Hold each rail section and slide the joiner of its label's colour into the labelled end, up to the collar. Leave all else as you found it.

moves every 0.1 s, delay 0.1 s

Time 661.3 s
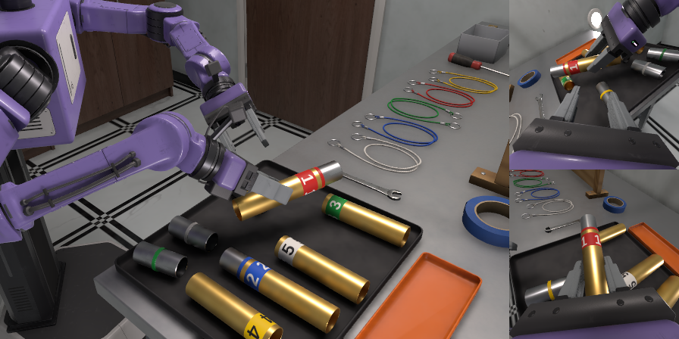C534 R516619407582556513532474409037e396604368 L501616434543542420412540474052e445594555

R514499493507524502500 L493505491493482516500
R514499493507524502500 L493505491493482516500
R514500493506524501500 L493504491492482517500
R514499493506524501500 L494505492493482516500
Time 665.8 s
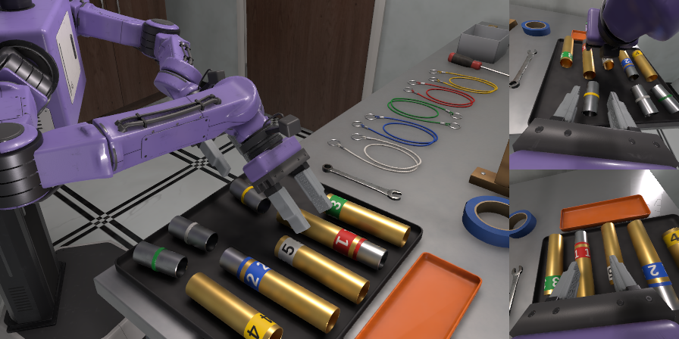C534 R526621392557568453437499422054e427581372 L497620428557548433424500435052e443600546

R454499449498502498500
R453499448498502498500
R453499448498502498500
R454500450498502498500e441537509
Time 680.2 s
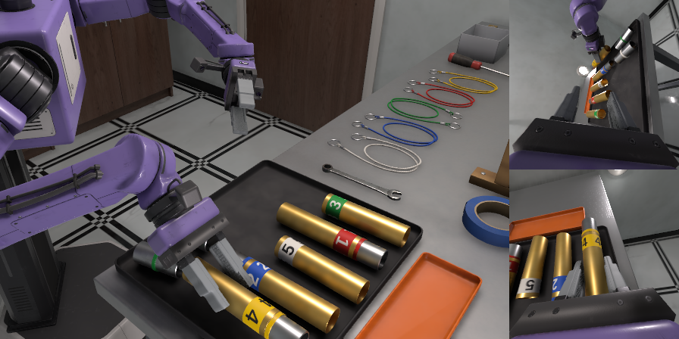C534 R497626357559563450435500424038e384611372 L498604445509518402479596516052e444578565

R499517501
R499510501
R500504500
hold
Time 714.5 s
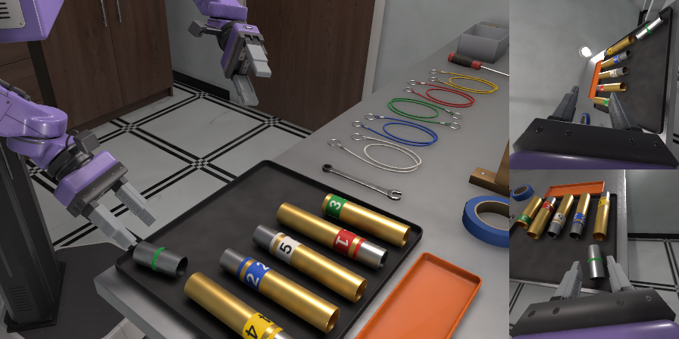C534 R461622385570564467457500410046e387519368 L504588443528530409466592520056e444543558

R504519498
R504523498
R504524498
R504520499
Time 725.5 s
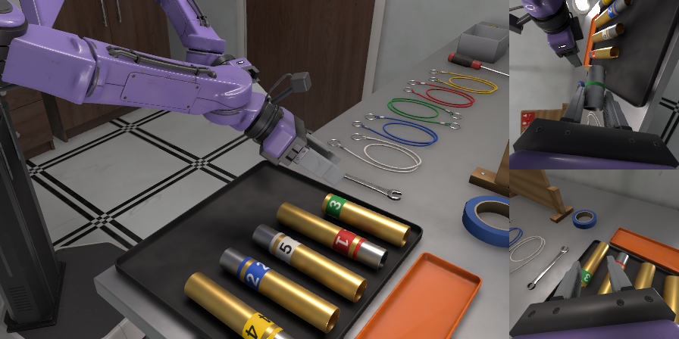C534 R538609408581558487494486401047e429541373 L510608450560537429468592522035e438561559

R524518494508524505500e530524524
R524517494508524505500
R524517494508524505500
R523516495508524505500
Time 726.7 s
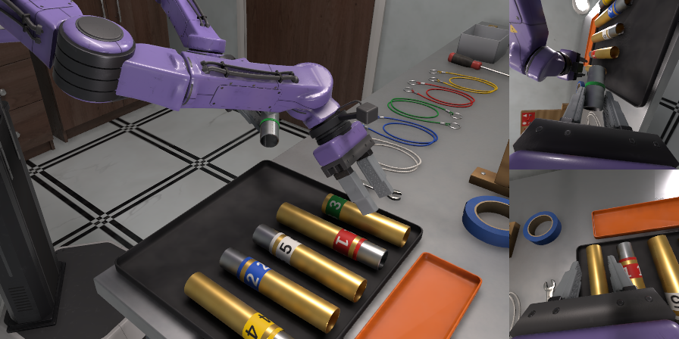C534 R555622404555572458439500421050e451556396 L510608450560537429468592522035e438561559

hold
R500502499
R501506499
R502512498
R503518498
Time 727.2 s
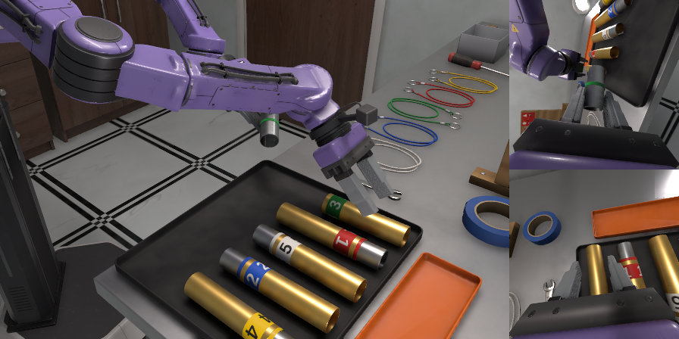C534 R555622404555572458439500421050e451556396 L510608450560537429468592522035e438561559

R504523498
R504524497
R503520498
R502514498
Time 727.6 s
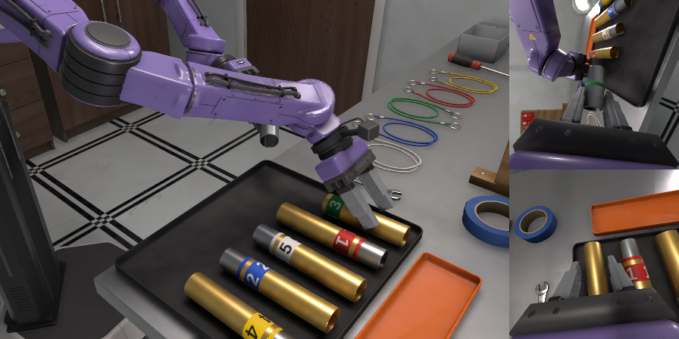C534 R557630403555572458439500421050e453560400 L510608450560537429468592522035e438561559

hold
hold
hold
hold
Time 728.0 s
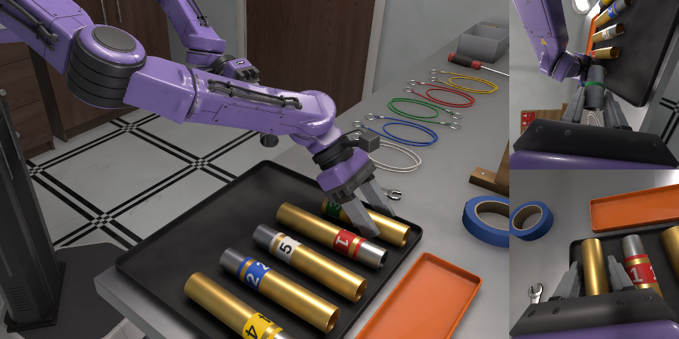C534 R557633402555572458439500421050e453561401 L510608450560537429468592522035e438561559

R500500500500500500460
R500500500500500500460
R500500500500500500460
R500500500499501500490
R500500500499501500490
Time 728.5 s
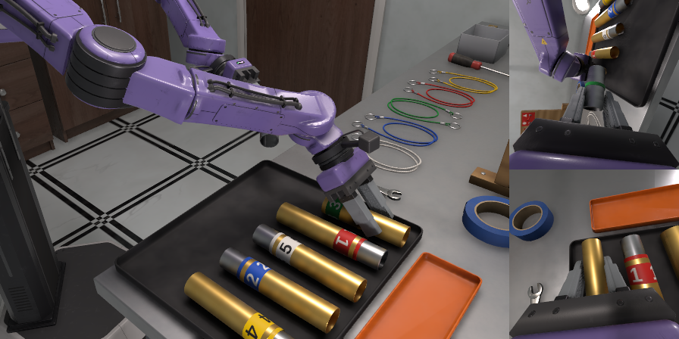C534 R557633402555572458439500420037e453561401 L510608450560537429468592522035e438561559

R500500500500500500490
hold
hold
R500500500500500500500
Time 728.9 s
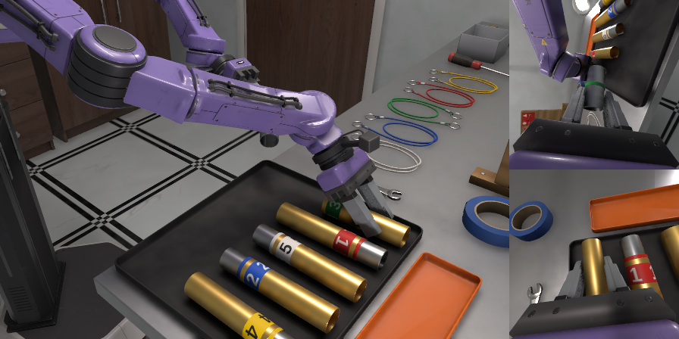C534 R557633402555572458439500421037e453561401 L510608450560537429468592522035e438561559

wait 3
R500495500
R500488500
R499475500
R497466501501502499500e495489485
R492464502502506497500
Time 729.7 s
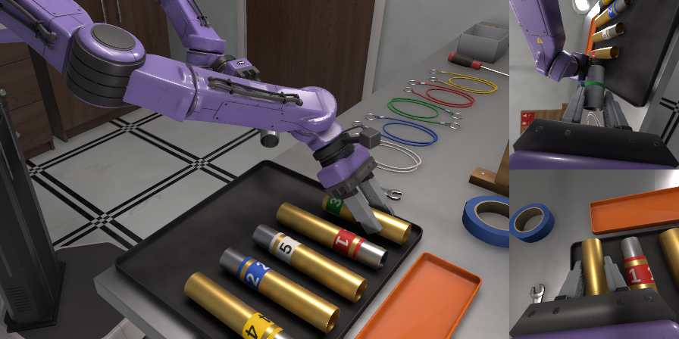C534 R557630402555572458439500421037e453559400 L510608450560537429468592522035e438561559

R486470502505510495500
R478480503507515493500
R471489504508518491500
R465495505509520491500
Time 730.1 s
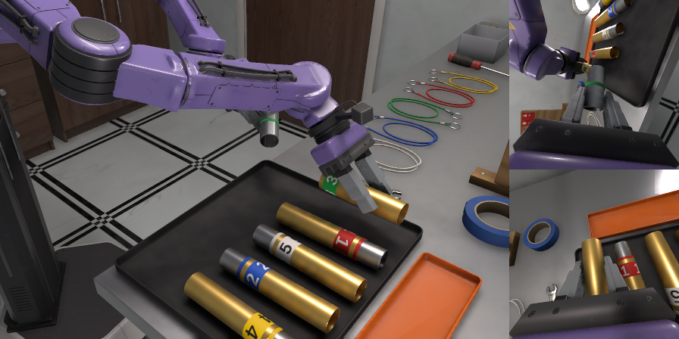C534 R553620403554571456432507427037e450556394 L510608450560537429468592522035e439561559

R462497505510521490500
R461497505510522490500
R461497505510522490500
R462497505510522490500
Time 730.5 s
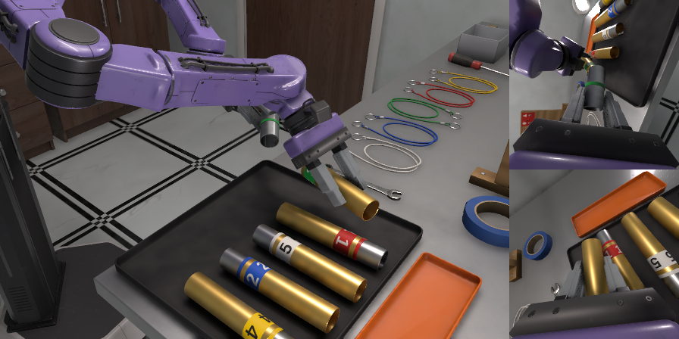C534 R541619404552571451419522446037e445554388 L510608450560537429468592522035e439561559

R461498505510521490500
R461498505510521490500
R461497506510522490500
R461497506510522490500e488499491
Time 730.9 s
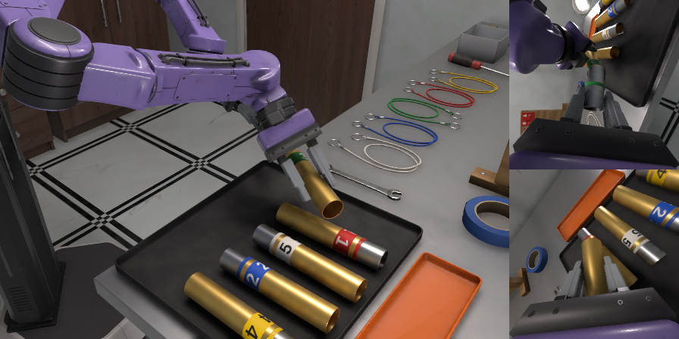C534 R529618406548571448412537470037e441553384 L510608450560537429468592522035e439561559

R461497506510522490500
R463498506510521491500
R468498505509520491500
R476499504507516493500
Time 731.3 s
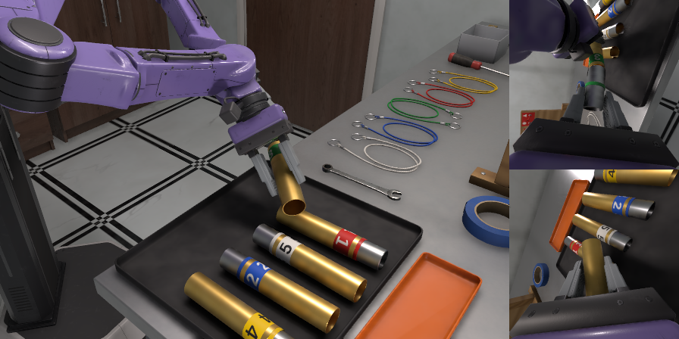C534 R516617408543572445413549497037e437552381 L510608450560537429468592522035e439561559

R483499502505512495500
R490499501503507497500
hold
hold
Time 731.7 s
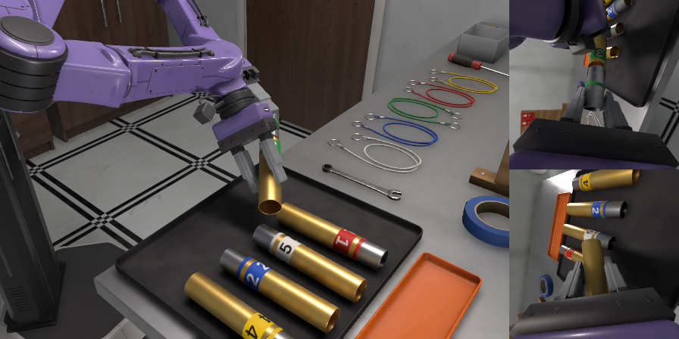C534 R510617409539573444417555513037e435551379 L510608450560537429468592522035e439561559

hold
hold
hold
L499499501
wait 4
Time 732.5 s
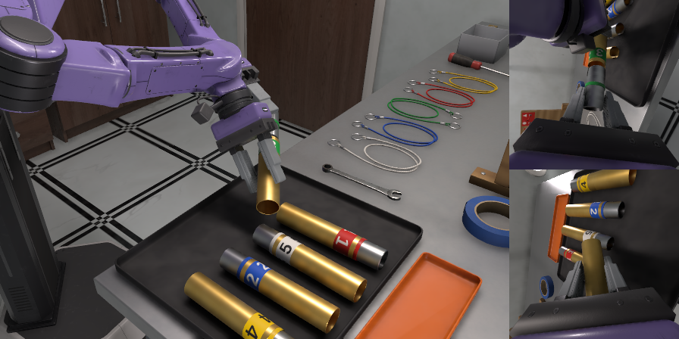C534 R509617409539573444418555514037e435551379 L510608450560537429468592522035e438561559

L500498500
L500497500
L500498498
L500499496
L500500494
L499501493
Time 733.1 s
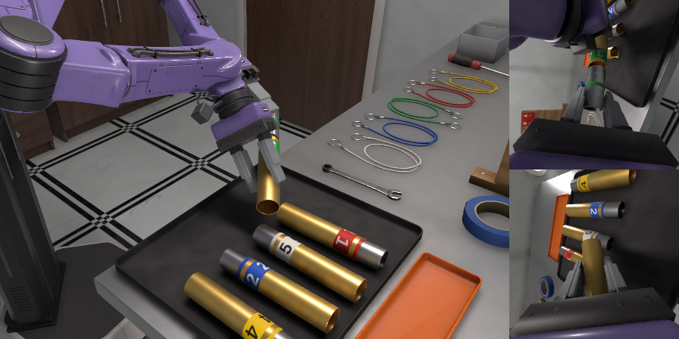C534 R509617409539573444418555514037e435551379 L510607450560537429468592522035e439561559

L499501494
L499501494
L499500494
L499501493
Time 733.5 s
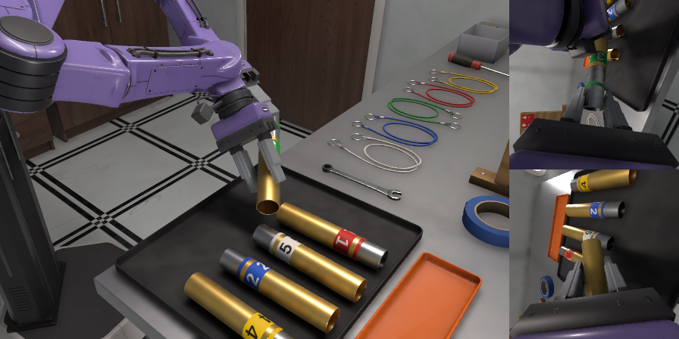C534 R509617408539573443418555514037e435551379 L510608447560537429468592522035e438561556

L499501493
L500501494
L499501494
R500499501 L499501494
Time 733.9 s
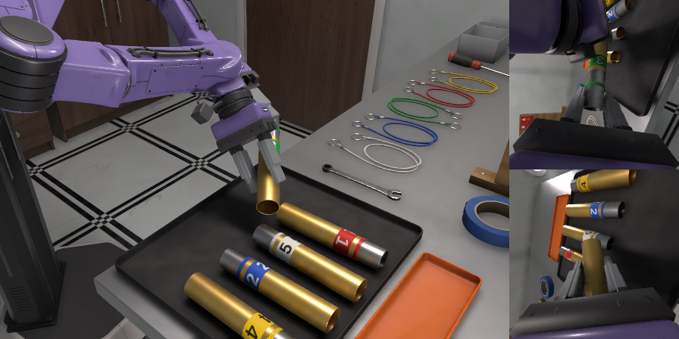C534 R509617408539573443418555514037e435551379 L510608445560537429468592522035e438562554

L499501494
L499500494
L499500493
L499500493
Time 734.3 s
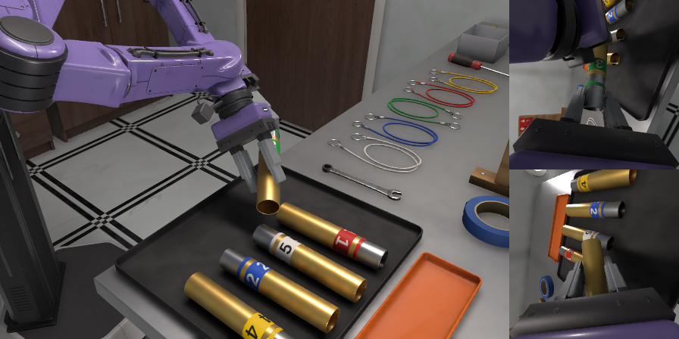C534 R509617409539573444418555514037e435551379 L510609443560537429468592522035e438562551

L500501494
L499501494
L499501494
L499501494
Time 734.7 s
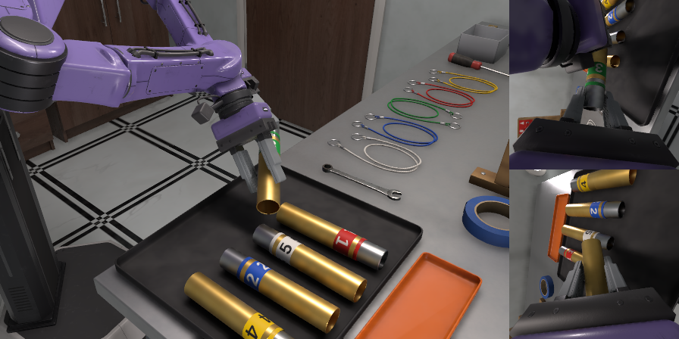C534 R509617409539573444418555514037e435551379 L510609441560537429468592522035e437562549

L499500493
L499500494
L499500496
L499500497
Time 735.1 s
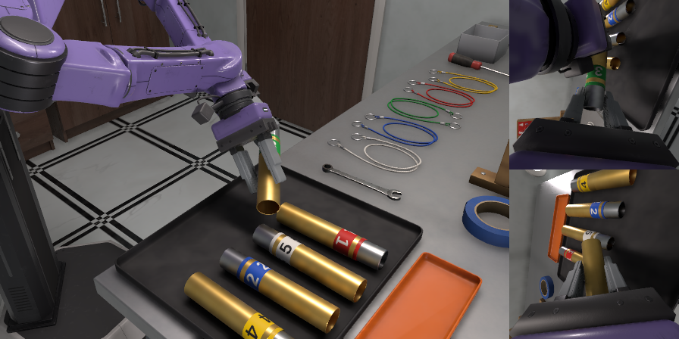C534 R509617408539573443418555515037e435551379 L510610439560537429468592522035e437562546

hold
hold
hold
L499499498500500500517
hold
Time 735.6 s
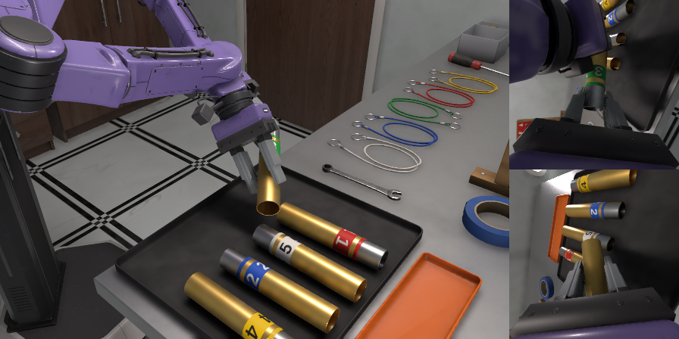C534 R509617408539573443418555515037e435551379 L510610438560537429468592522035e437563546

hold
hold
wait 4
R500499500 L498499502
R501499500500499500500 L495497506
